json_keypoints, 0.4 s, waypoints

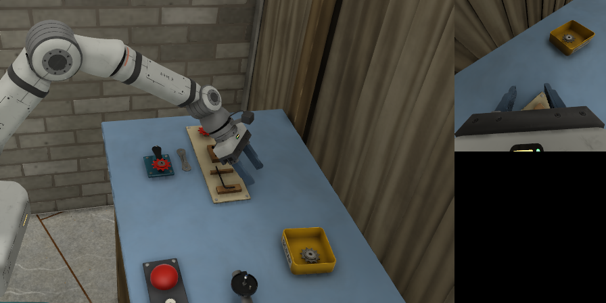R 752 127 66, 62 -27 -73, -42 -91 -1, 58. Camera 529 -864 910, 12 78 -61, 99 -7 11
{"arm": {"points": [677.5, 159.7, 154.1, 768.6, 162.3, 66.8, 736.1, 91.2, 65.8]}}

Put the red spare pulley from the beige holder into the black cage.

{"arm": {"points": [600.0, 295.1, 149.9, 693.9, 302.0, 65.9, 666.5, 228.9, 65.5]}}
